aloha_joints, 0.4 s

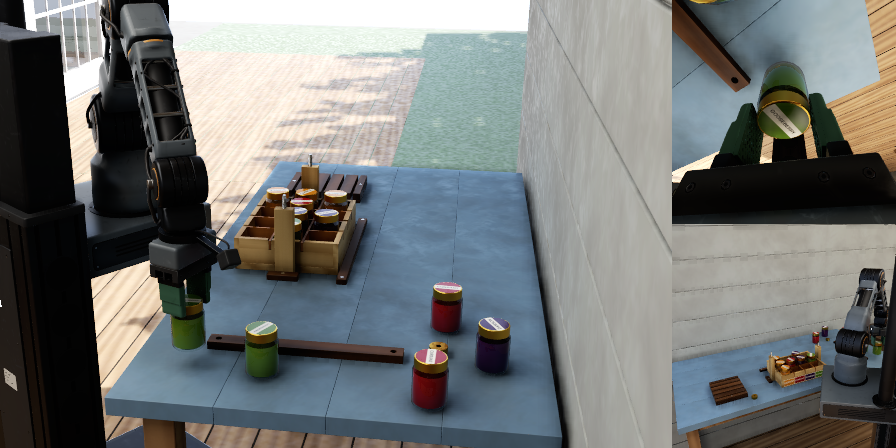R joints 114 35 101 0 44 -38, -128 -432 909, 0 0 -100, -97 -25 0, 47. Torso joints 513. Base. Camera -872 -1470 1492, 67 65 -34, 70 -71 1
[1.981, 0.612, 1.755, 0.003, 0.776, -0.664, 0.51, 0.513, 0.000, 0.000, 0.000]

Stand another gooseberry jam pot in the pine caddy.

[1.815, 0.375, 1.961, 0.002, 0.806, -0.417, 0.42, 0.513, 0.000, 0.000, 0.000]
